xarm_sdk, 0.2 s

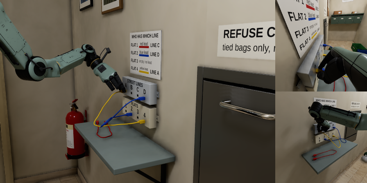R 636 328 208, 58 10 -80, 12 -99 -4, 0, tips 16 43 148, 22 71 151, 8 54 76, -13 52 68. Camera 428 -977 434, 21 96 -18, 98 -22 0
arm.set_servo_cartesian([636.0, 327.6, 208.2, -177.1, -36.3, 5.1])
arm.set_gripper_position(0)
arm.move_thumb(15.9, 43.1, 147.9)
arm.move_index(21.9, 70.6, 150.8)
arm.move_middle(8.1, 53.7, 76.0)
arm.move_ring(-13.4, 52.2, 67.6)

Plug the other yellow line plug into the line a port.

arm.set_servo_cartesian([643.8, 329.5, 206.1, -177.0, -36.3, 5.4])
arm.move_thumb(22.2, 71.1, 136.9)
arm.move_index(27.0, 39.3, 136.9)
arm.move_middle(8.0, 53.7, 76.0)
arm.move_ring(-13.4, 52.1, 67.7)
